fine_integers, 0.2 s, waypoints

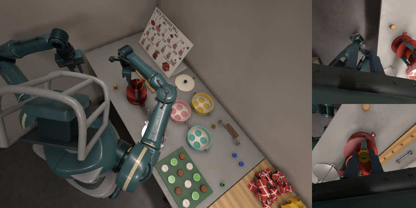R 470 93 190, 0 0 -100, 89 46 0, 26. L 301 281 311, 0 0 -100, 71 -70 0, 25. Base. Camera 9 -249 1020, 42 13 -90, 46 -88 9
46953,9283,18976,16345,26819,-15,2630,30113,28142,31147,28970,12132,58,2503,0,0,0

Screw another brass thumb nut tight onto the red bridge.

47047,9198,18899,21222,23076,87,1706,30147,28133,31143,28965,12136,75,2503,2,1,-2
